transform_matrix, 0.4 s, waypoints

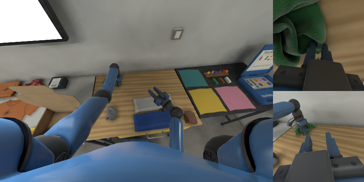R 480 -116 1012, 84 53 -14, 54 -84 0, 37. L 686 187 820, 0 1 -100, -30 -95 -1, 19. Base. Head 0 56. Camera 100 0 1563, 56 0 -83, 0 -100 0
right matrix: 0.118 0.536 0.836 0.480 0.077 -0.844 0.531 -0.116 0.990 0.002 -0.141 1.012; gripper: 0.037
left matrix: 0.954 -0.299 0.004 0.686 -0.299 -0.954 0.009 0.187 0.001 -0.010 -1.000 0.820; gripper: 0.019
base: 0.000 0.000 0.000
head: 0.001 0.978

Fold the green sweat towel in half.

right matrix: 0.118 0.536 0.836 0.481 0.077 -0.844 0.531 -0.117 0.990 0.001 -0.141 1.012
left matrix: 0.955 -0.297 -0.005 0.686 -0.297 -0.955 0.000 0.190 -0.005 0.002 -1.000 0.817; gripper: 0.007
